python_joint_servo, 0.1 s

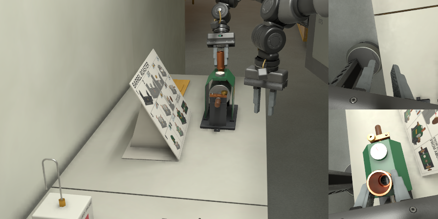R joints 118 65 -113 126 -52 20 -95, 443 -268 224, 10 54 -83, 96 -28 -6, 29. L joints 134 41 -125 126 -68 23 -138, 434 293 248, 0 0 -100, 80 -61 0, 31. Torso joints 837. Base. Camera 817 1482 754, -7 -92 -38, -100 9 -3
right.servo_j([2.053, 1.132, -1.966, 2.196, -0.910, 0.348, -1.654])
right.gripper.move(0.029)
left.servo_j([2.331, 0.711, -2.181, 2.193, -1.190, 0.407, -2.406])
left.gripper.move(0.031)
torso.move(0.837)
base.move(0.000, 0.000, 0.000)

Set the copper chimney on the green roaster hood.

right.servo_j([2.067, 1.111, -1.962, 2.237, -0.936, 0.288, -1.627])
right.gripper.move(0.024)
